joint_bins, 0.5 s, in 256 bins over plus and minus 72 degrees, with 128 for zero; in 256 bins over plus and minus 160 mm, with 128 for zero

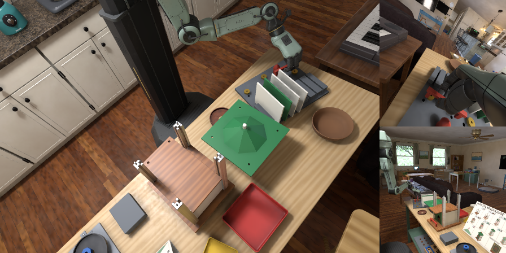R joints -42 8 89 -36 -75 70, 550 275 75, 11 6 -99, 91 -40 8, 7, tips 20 42 149, 28 69 150, 5 68 149, -16 67 146. Torso joints 699. Base. Camera 770 -559 915, -43 31 -85, 78 60 -18

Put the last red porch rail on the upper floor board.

136 130 157 131 99 100 0 128 128 128 128 128 128 128 128 128 128 128 128 128 128 128 128
